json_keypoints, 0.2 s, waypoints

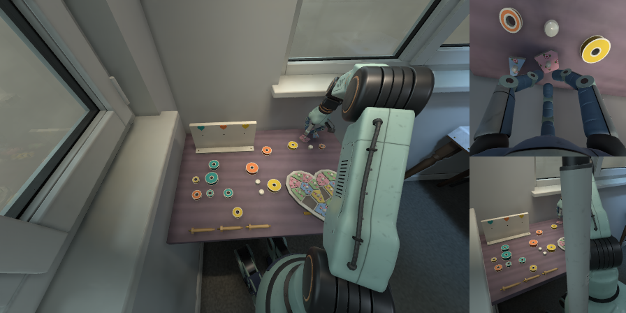R 478 -388 69, 16 -1 -99, 56 82 8, 17, tips 0 -17 147, 15 8 147, -14 9 146. Base. Camera 53 184 632, 57 -21 -79, -35 -94 0
{"arm": {"points": [458.7, -386.1, 186.9, 467.7, -403.2, 67.0, 488.8, -372.5, 70.0], "thumb": [0.0, -16.7, 146.7], "index": [14.6, 8.2, 146.5], "middle": [-14.1, 8.7, 146.5]}, "base": [0.0, 0.0, 0.000]}

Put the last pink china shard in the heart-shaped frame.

{"arm": {"points": [458.5, -385.9, 183.1, 467.5, -403.4, 63.2, 488.9, -372.1, 66.2], "thumb": [0.0, -16.9, 146.8], "index": [14.4, 8.3, 146.7], "middle": [-14.9, 8.7, 147.2]}}
